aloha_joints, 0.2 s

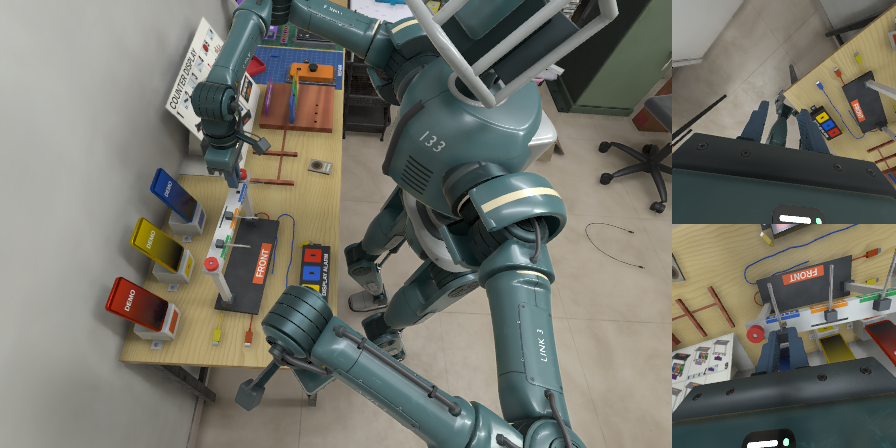R joints 106 31 -105 98 -77 81 84, 463 -112 242, 0 2 -100, 35 94 2, 14. L joints 100 70 -86 114 99 -102 -114, 392 325 294, -1 2 -100, 37 -93 -2, 42. Torso joints 466. Base. Camera 409 456 906, -18 -51 -84, -97 24 6
[1.748, 1.226, -1.499, 1.988, 1.722, -1.784, -1.984, 0.38, 1.853, 0.548, -1.840, 1.714, -1.340, 1.407, 1.470, 0.12, 0.466, 0.000, 0.000, 0.000]

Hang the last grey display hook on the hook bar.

[1.747, 1.226, -1.499, 1.988, 1.722, -1.784, -1.985, 0.38, 1.845, 0.550, -1.843, 1.714, -1.348, 1.401, 1.470, 0.00, 0.466, 0.000, 0.000, 0.000]
